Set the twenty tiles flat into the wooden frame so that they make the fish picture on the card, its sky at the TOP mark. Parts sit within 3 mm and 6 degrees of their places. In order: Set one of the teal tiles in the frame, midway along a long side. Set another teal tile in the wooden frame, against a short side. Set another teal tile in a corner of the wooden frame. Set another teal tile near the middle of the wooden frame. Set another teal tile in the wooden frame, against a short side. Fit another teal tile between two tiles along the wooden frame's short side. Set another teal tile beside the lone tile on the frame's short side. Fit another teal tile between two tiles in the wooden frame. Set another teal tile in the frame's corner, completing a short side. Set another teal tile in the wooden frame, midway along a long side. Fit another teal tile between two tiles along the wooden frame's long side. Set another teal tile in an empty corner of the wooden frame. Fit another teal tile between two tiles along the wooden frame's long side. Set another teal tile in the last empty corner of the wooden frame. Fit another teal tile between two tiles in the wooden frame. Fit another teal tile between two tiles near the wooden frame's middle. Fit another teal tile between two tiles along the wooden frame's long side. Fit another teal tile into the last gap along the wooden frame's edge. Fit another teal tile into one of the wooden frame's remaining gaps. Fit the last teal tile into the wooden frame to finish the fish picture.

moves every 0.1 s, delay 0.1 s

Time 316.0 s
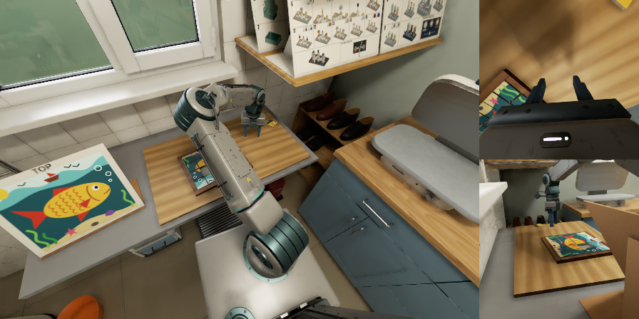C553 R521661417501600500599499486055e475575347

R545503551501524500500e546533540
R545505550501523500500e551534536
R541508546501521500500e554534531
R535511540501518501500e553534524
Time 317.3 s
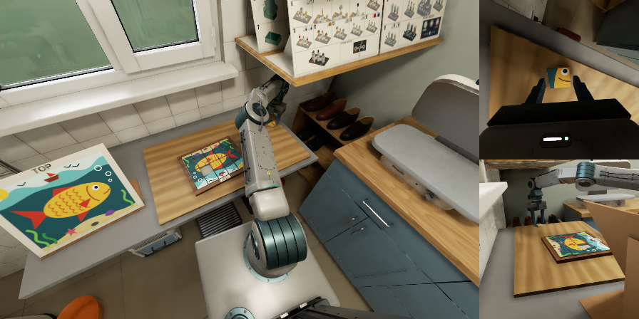C553 R548667446501600500581500442055e510598367

R500508500
R500507500
hold
R500501500501500500486
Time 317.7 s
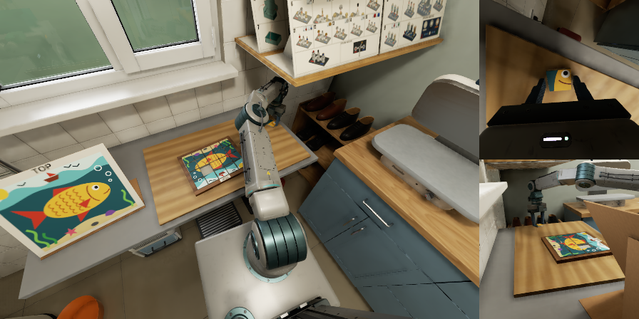C553 R548670446501600500581500442055e510599367

hold
R500500500500500500500
R500500500
R500498500
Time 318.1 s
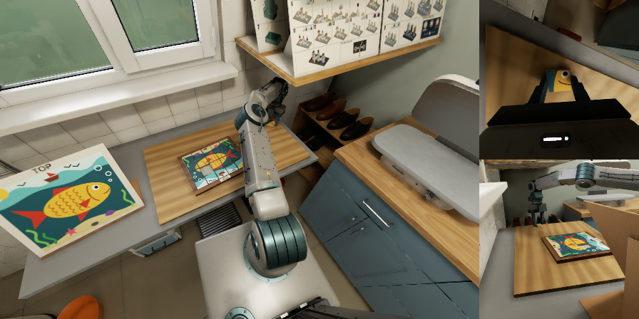C553 R548670446501600501581500442047e509599367

R500491500
R499484499500499500490
R496482495500496500500
R490485490500491500500
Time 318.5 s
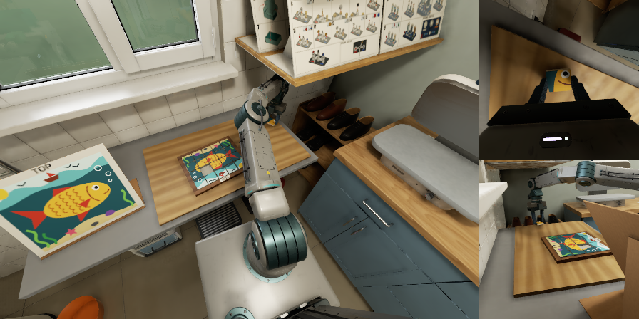C553 R547665446501600501583500444047e508596366

R479489481500482500500
R470491471500473500500e456475483
R462493463499466500500
R457495458499461499500
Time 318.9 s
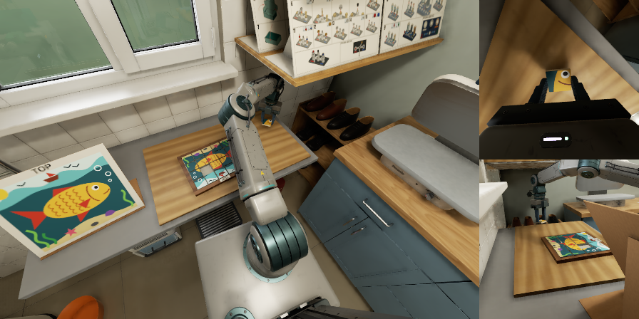C553 R535661435500600501597500477047e491585359

R455497456499459499500
R455497455499459500500e461467463
R455497456499459500500e466469462
R455498456500459500500e472469460
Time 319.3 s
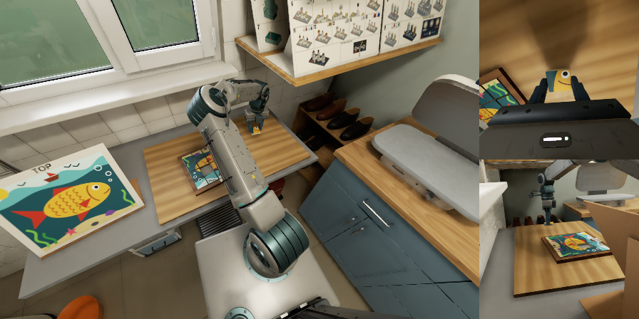C553 R518660418500600501595500530047e478574348

R455499456500459500500e478469459
R456500456499460500500e483471460
R456500456499460499500e486472460
R455501456500459500500e490473460
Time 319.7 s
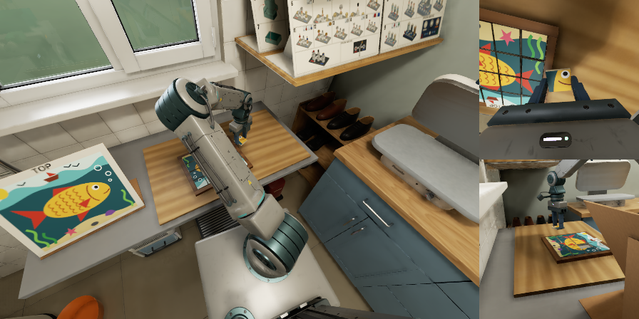C553 R497660397500600501555499583047e466557326

R455501456500459500500e494475462
R456502456499459500500e497478464
R456503456499460500500e499480466
R457505457500461500500e500483469
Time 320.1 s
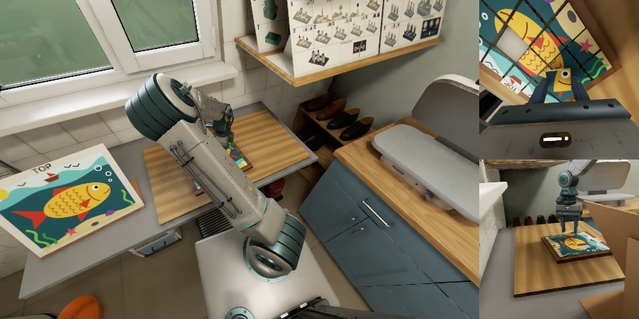C553 R477661378500600501497499600047e465547310

R461507461500464500500e500488474
R466508467500469500500
R476507477500478500500
R486506486499487500500
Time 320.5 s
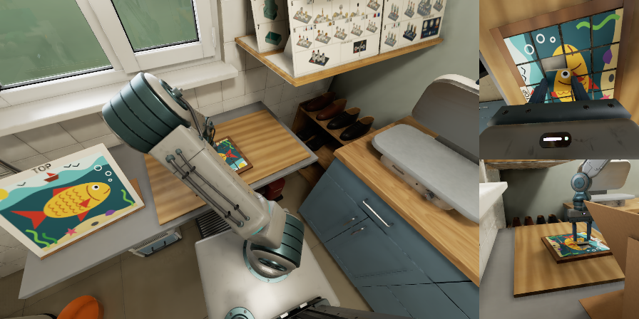C553 R463664364500600501454499589047e465543301

R493503494499494500500
R498501498500498500500
hold
hold
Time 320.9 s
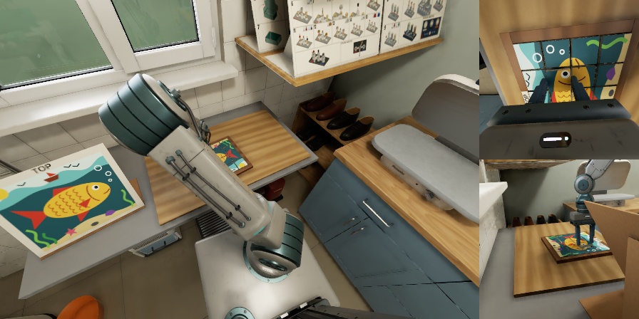C553 R461665363500600501449500586047e464543301

hold
R500503501
R500507500
R500506500
R500503500
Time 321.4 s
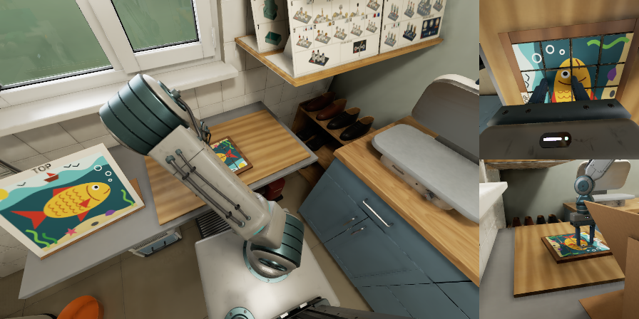C553 R461667362500600500449500586047e464544302

hold
R500500500500500500510
R500500500500500500508
hold
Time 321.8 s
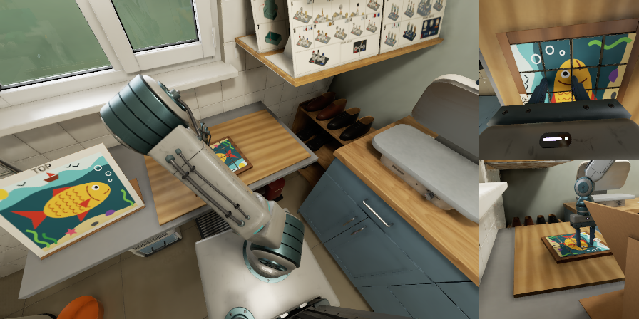C553 R461667363500600501449500586056e464544302

hold
hold
R500496500
R501492499
R505491494
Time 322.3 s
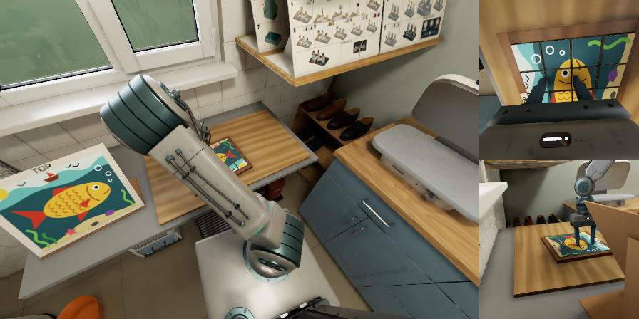C553 R461666363500600501449500586055e464544302

R510491485e509488488
R519487471e518480479
R527481459e530472471
R531477453e540468466
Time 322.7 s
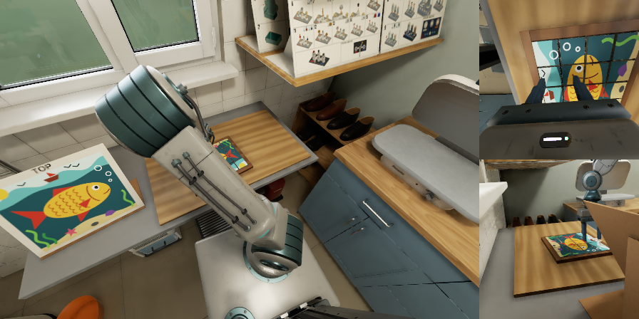C553 R467661354500600501449499586055e469538296

R530475454e547469465
R523480465e541477473
R515487478e529487483
R506494491e514494492
